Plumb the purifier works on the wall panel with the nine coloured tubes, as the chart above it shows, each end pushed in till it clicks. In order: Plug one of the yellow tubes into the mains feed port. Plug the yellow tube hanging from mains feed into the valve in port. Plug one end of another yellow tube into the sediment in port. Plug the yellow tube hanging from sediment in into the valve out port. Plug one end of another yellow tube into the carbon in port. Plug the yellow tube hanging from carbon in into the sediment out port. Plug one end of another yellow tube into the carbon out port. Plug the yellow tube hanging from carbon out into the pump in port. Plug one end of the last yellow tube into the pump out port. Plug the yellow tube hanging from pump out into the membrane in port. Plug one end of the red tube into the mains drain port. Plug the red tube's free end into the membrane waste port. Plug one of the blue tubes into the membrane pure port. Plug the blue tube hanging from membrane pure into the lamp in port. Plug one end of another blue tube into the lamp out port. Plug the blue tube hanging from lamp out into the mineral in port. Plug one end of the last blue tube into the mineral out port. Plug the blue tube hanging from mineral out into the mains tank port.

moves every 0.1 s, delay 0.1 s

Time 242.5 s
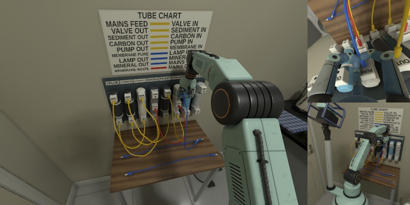C536 R545601402494598518422484560001t500496633i512504634m491497632e550542305 E492536

R497500518
R499500509
R501500500
R501500496
R501500494
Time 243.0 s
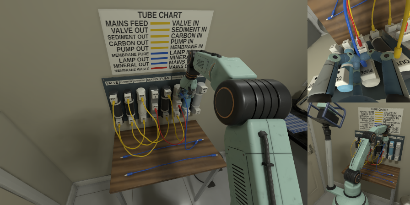C536 R546601399494598519422483560000t500498632i511506633m491499632e550538299 E492536

hold
Rm532486456
hold
hold
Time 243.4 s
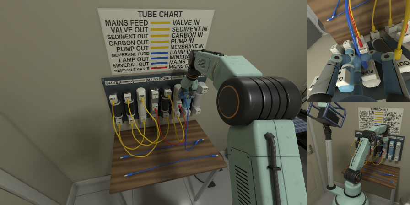C536 R546601397494598519422484560000t500501632i510508633m491501632e550537298 E492536

R500500499500500500500
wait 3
Rt500524471i468480457m531486459
R500500498t500511485i477485475m521491477
R500500497499499499500t500490498i496496493m502502494
Rt500479500i507503499m491509500
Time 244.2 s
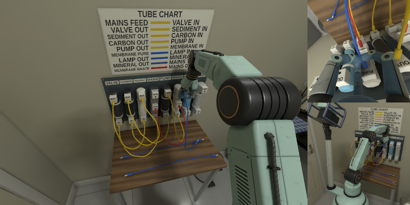C536 R546601398494598519422483560000t500499632i511507633m491500632e550537298 E492536

Rt500478501i507504500m489510501
Rt500482503i509502501m489511504
Rt500495501i505501501m492509503
Rt500501500i501500500m496508501
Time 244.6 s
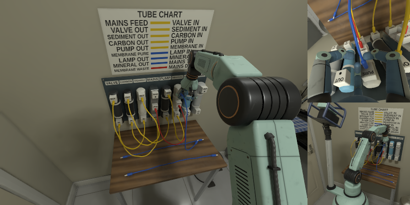C536 R546601397494598518421484560029t500476633i519511632m480509632e550537299 E492536

Rt500503500i499500500m498507501
Rm501506501
R499500499t500501500m502504500
R499499498m503503500
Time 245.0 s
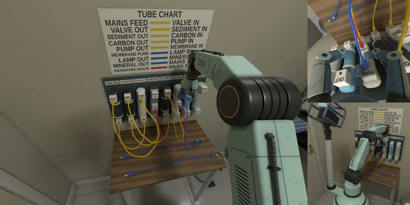C536 R546601397494598518421484560030t500479633i519511632m477513633e550537298 E492536

R499496495m505502500
R500492489
R503490481m507501499
R508491472m505499499
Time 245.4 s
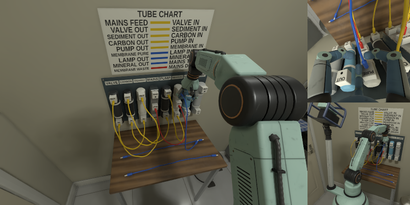C536 R547599393494598518421484560029t500479633i519511632m480514634e551533293 E492536

R515496465500500499500m501497499
R522504460m499496499
R528515460499501498500
R533527466499501498500
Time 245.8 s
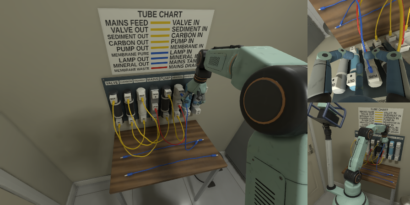C536 R554599378495598519421485560026t500479633i519511632m482511632e553524279 E492536

R536537475499501497500
R535546484499501497500
R532552492499501497500
R528555499499501497500
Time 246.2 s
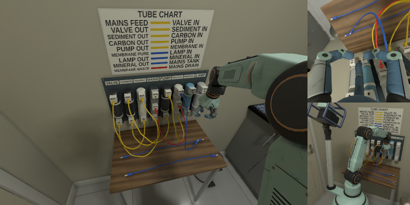C536 R569617368499598518422488561026t500479633i519511632m482510632e556524278 E492536

R522558505499502497500
R516560509
R510561512500501497500
R503561514500501497500
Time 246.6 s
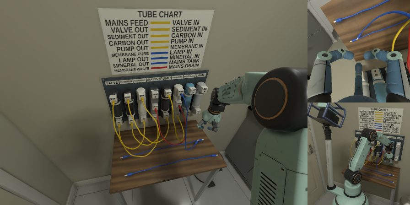C536 R579642371503599516423492563026t500479633i519511632m482510632e560533292 E492536

R497558515500501497500
R492551514
R490540511501501498500
R491528508
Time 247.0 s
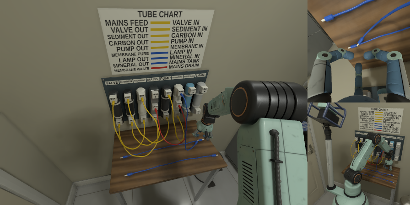C536 R577666376506599516423495564026t500479633i519511632m482510632e561545305 E492536

R494516505
R497507502
R499502500500500500500
hold
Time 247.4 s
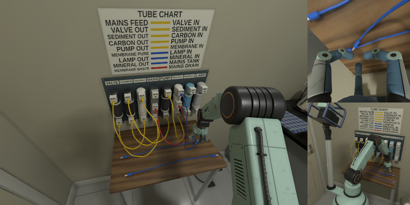C536 R575672378508598516424495564026t500479633i519511632m482510632e560548308 E492536

hold
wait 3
R499507499
R498516497
R496525496
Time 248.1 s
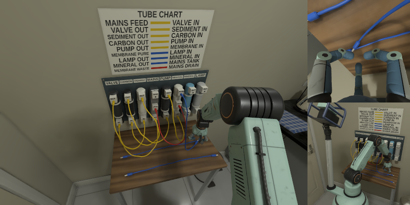C536 R575675378508598516424495564026t500479633i519511632m482510632e560549309 E492536

R495530495500499499500
R496527497
R498521498
R500515499
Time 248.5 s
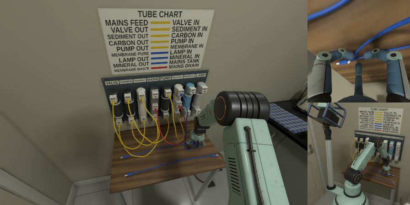C536 R573687376508598516423496564026t500479633i519511632m482510632e560555314 E492536

R500510499
R500505500
hold
Ri500500501
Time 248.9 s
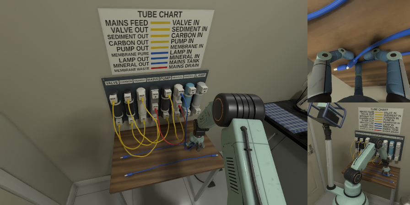C536 R573689376508598517423496564026t500479633i518510632m481510632e560557315 E492536

Rm501501501
hold
hold
Ri500500502
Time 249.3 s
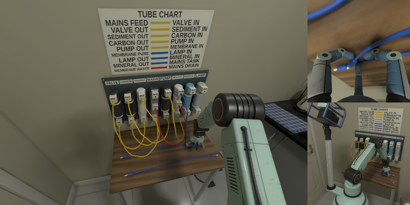C536 R573689376508598517423496564026t500479633i518510632m482510633e560557315 E492536

R500501501t500505500i496498501m505498500
R500501503
R501501504t500505500i496498500m505497500
Rt500498500i496498500m505498500
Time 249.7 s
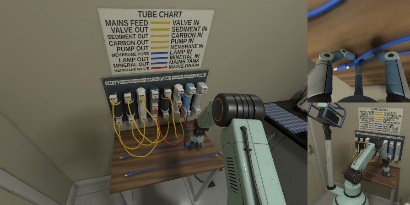C536 R573689377508598517423496564017t500483633i515508633m485508633e560557315 E492536

R500502500i496497500m500501500
Ri496497500m499501500
R500502499499500500500i496497500
Ri496498500
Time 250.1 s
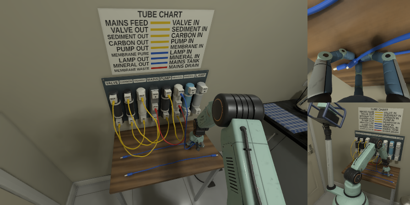C536 R573689377508598516423496564015t500481633i510505633m485508632e560558315 E492536

Ri496498500
Ri496498500
Ri496498500
Ri496498500
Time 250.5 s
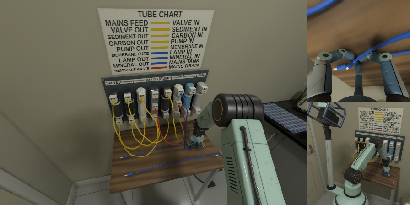C536 R573689377508598516423496564012t500481633i505503633m485508632e560558315 E492536

Ri495497500
Rt500503499i498499498m501500500
Rt500515491i484491484m517491488
Rt500506500i498499500m503498501
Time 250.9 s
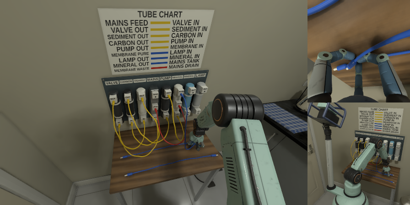C536 R573690377508598516423496564003t500485631i499500629m488507630e560558315 E492536

Rt500503502m502499502
Rt500502502m501499503
Rt500505500m502498502
Rt500506499m503498501
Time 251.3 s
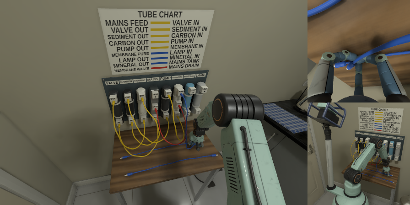C536 R573689377508598516423496564001t500488633i500499632m490506632e560558315 E492536

Rt500506500m504498501
Rt500506499
Rt500507498m502498500
Rt500508498m500499500
